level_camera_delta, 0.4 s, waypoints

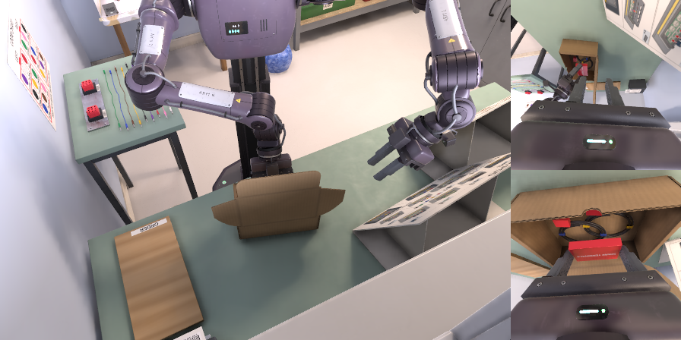R 5 827 570, 6 87 -49, 99 0 11, 88. L 252 656 524, -59 81 -6, 11 1 -99, 36. Base. Camera 1764, -5 78 63, 100 6 0

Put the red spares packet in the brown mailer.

R499547498500500499496 L499500500500500500500 B500500500
